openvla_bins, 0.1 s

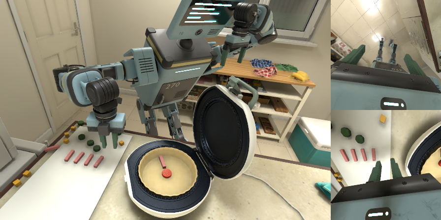R -193 120 639, -7 84 54, 100 5 5, 26. L 314 -229 868, -7 83 55, -85 24 -48, 110. Base. Camera 571, 7 -83 -55

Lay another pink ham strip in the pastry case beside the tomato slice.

109 128 130 128 134 132 61 128 128 128 128 128 128 255 128 128 128
